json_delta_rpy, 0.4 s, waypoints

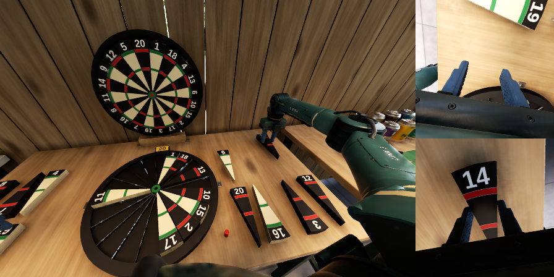R 548 -519 848, 0 0 -100, -21 -98 0, 41. L 381 377 918, -1 0 -100, 98 -18 -1, 52. Base. Camera 112 -31 1274, 76 -28 -59, -34 -94 0

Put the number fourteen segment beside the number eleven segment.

{"right": {"position": {"x": -7.6, "y": 60.7, "z": 54.5}, "rotation": {"roll": 0.6, "pitch": 0.0, "yaw": 9.0}, "grip": 0.32}, "left": {"position": {"x": 12.6, "y": 62.1, "z": -10.4}, "rotation": {"roll": -0.2, "pitch": -0.4, "yaw": -19.7}}, "base": {"forward": -0.2, "left": 0.1, "turn_left": 0.0}}
